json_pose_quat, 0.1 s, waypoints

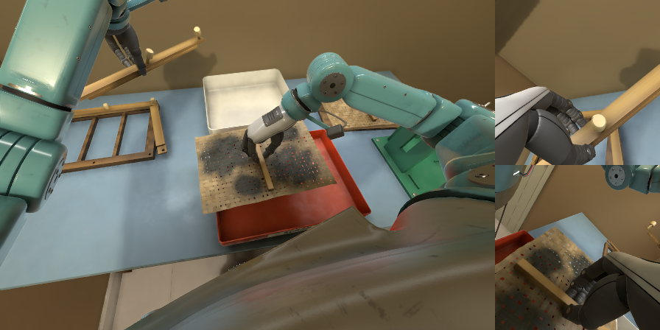R 370 -179 132, 3 5 -100, 26 96 6, 9, tips 15 34 124, 24 57 126, 7 58 125. L 648 19 269, 8 -3 -100, -90 -42 -6, 24, tips 16 -27 124, 25 -66 125, 7 -66 125. Base. Head -26 57. Camera 137 -31 513, 49 -23 -84, -44 -90 0
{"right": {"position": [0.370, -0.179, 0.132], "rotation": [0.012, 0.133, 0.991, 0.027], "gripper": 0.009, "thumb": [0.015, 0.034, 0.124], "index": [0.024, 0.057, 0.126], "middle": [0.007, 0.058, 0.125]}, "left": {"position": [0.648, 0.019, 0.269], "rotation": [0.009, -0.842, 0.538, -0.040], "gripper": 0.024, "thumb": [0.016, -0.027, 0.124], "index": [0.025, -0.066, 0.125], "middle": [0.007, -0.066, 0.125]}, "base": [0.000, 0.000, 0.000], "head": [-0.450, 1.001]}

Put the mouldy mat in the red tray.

{"right": {"position": [0.371, -0.179, 0.133], "rotation": [0.013, 0.134, 0.991, 0.028], "gripper": 0.000, "thumb": [0.018, 0.047, 0.120], "index": [0.022, 0.048, 0.123], "middle": [0.006, 0.053, 0.123]}, "left": {"position": [0.648, 0.020, 0.270], "rotation": [0.009, -0.840, 0.542, -0.041], "gripper": 0.010, "thumb": [0.017, -0.045, 0.119], "index": [0.023, -0.057, 0.122], "middle": [0.006, -0.058, 0.122]}, "base": [-0.007, -0.007, -0.015], "head": [-0.447, 1.000]}
